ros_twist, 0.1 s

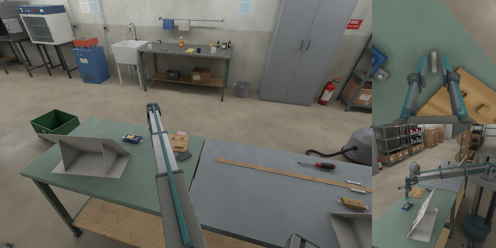R 826 -629 880, 17 -8 -98, -40 -92 0, 22. Base. Camera 6 99 1716, 47 -66 -58, -81 -58 0

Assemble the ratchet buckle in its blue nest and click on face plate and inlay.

twist: {linear: {x: 0.005, y: 0.009, z: -0.017}, angular: {x: 0.00, y: 0.00, z: 0.00}}
gripper: {position: 0.022}
cmd_vel: {linear: {x: 0.000, y: 0.000}, angular: {z: 0.00}}
